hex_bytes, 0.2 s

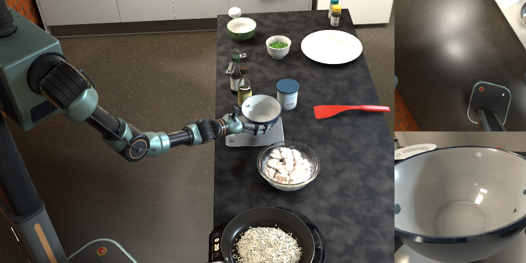R 122 1296 1448, 84 20 51, 50 7 -86, 122, tips 0 -72 146, 12 71 146, -12 64 147. L -609 833 1674, 19 91 38, 81 7 -59, 126, tips 0 75 145, 12 -74 147, -12 -74 147. Camera 1396, -5 68 73, 100 8 0

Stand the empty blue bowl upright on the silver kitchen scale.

6FF7B281C83177774B264800800800800800800800800800800800800800800800000800800800800800800800800800
